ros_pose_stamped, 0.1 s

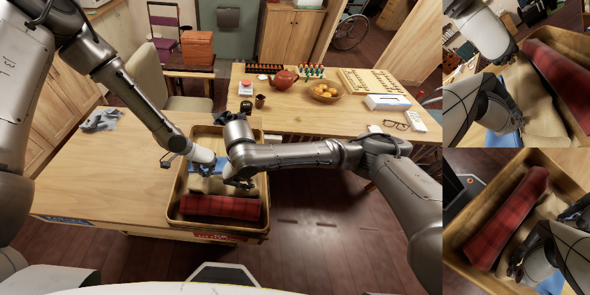R 427 -67 70, 0 -64 -77, 0 77 -64, 0, tips 16 37 134, 19 50 134, 7 48 68, -11 47 60. L 485 88 35, 0 0 -100, -3 100 0, 0, tips 17 -41 134, 18 -56 135, 7 -48 68, -11 -47 60. Base. Camera 132 5 637, 63 4 -78, 7 -100 0
right_pose: {position: {x: 0.4269, y: -0.0665, z: 0.0695}, orientation: {x: -0.001, y: -0.939, z: 0.343, w: 0.001}}
right_gripper: {position: 0.0000}
right_thumb: {thumb_x: 0.0163, thumb_y: 0.0368, thumb_z: 0.1336}
right_index: {index_x: 0.0191, index_y: 0.0496, index_z: 0.1338}
right_middle: {middle_x: 0.0069, middle_y: 0.0484, middle_z: 0.0679}
right_ring: {ring_x: -0.0106, ring_y: 0.0467, ring_z: 0.0603}
left_pose: {position: {x: 0.4851, y: 0.0882, z: 0.0351}, orientation: {x: 0.015, y: -1.000, z: 0.000, w: 0.001}}
left_gripper: {position: 0.0000}
left_thumb: {thumb_x: 0.0170, thumb_y: -0.0413, thumb_z: 0.1344}
left_index: {index_x: 0.0180, index_y: -0.0557, index_z: 0.1355}
left_middle: {middle_x: 0.0071, middle_y: -0.0483, middle_z: 0.0680}
left_ring: {ring_x: -0.0108, ring_y: -0.0469, ring_z: 0.0602}
base: {forward: 0.0000, left: 0.0000, turn_left: 0.000}

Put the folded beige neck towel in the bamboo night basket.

right_pose: {position: {x: 0.4340, y: -0.0681, z: 0.0679}, orientation: {x: -0.001, y: -0.938, z: 0.347, w: 0.002}}
right_gripper: {position: 0.0004}
right_thumb: {thumb_x: 0.0201, thumb_y: 0.0725, thumb_z: 0.1173}
right_index: {index_x: 0.0261, index_y: 0.0163, index_z: 0.1123}
right_middle: {middle_x: 0.0069, middle_y: 0.0481, middle_z: 0.0679}
right_ring: {ring_x: -0.0106, ring_y: 0.0468, ring_z: 0.0604}
left_pose: {position: {x: 0.4844, y: 0.0874, z: 0.0343}, orientation: {x: 0.015, y: -1.000, z: 0.000, w: 0.000}}
left_gripper: {position: 0.0002}
left_thumb: {thumb_x: 0.0219, thumb_y: -0.0797, thumb_z: 0.1145}
left_index: {index_x: 0.0261, index_y: -0.0194, index_z: 0.1136}
left_middle: {middle_x: 0.0071, middle_y: -0.0481, middle_z: 0.0677}
left_ring: {ring_x: -0.0108, ring_y: -0.0470, ring_z: 0.0602}
base: {forward: 0.0000, left: 0.0002, turn_left: 0.000}
